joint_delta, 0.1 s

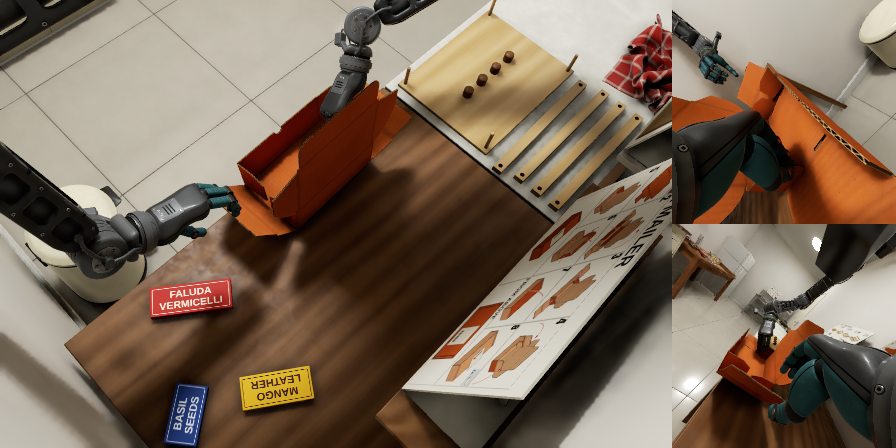R joints 5 87 -81 101 -13 52 10, 114 -341 161, 6 46 -89, -18 88 44, 50, tips 15 14 124, 21 79 126, 4 80 125, -13 80 121. L joints -11 31 -95 94 -70 -48 47, 25 1 35, 50 7 -87, -22 97 -4, 0, tips 14 -33 123, 21 -44 124, 4 -45 123, -12 -46 122. Torso joints 599. Base. Camera 580 -443 1079, -34 27 -90, 53 84 5

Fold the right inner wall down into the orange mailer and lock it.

R502426505390484549487501t500500500i500500500m500500500r500500500 L500500500498499501505500t510471488i497516491m502508495r501502499
